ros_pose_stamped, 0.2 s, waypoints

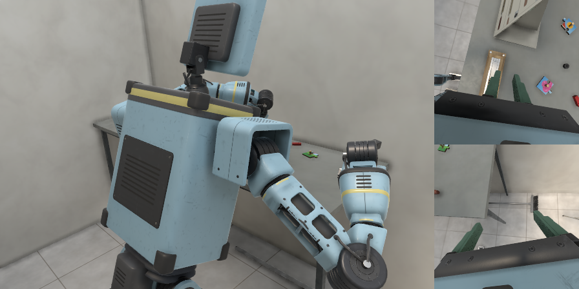R 399 -390 172, 58 16 -79, 27 -96 0, 110. L 586 244 160, 0 50 -87, 100 1 1, 27. Base. Camera -534 -760 701, 63 69 -36, 72 -69 -6
right_pose: {position: {x: 0.3990, y: -0.3900, z: 0.1719}, orientation: {x: -0.939, y: -0.127, z: -0.317, w: 0.043}}
right_gripper: {position: 0.1100}
left_pose: {position: {x: 0.5861, y: 0.2445, z: 0.1601}, orientation: {x: -0.679, y: -0.688, z: -0.183, w: 0.180}}
left_gripper: {position: 0.0271}
base: {forward: 0.0000, left: 0.0000, turn_left: 0.000}

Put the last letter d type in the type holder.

right_pose: {position: {x: 0.3990, y: -0.3900, z: 0.1719}, orientation: {x: -0.939, y: -0.127, z: -0.317, w: 0.044}}
left_pose: {position: {x: 0.6069, y: 0.2530, z: 0.2020}, orientation: {x: -0.679, y: -0.687, z: -0.184, w: 0.180}}
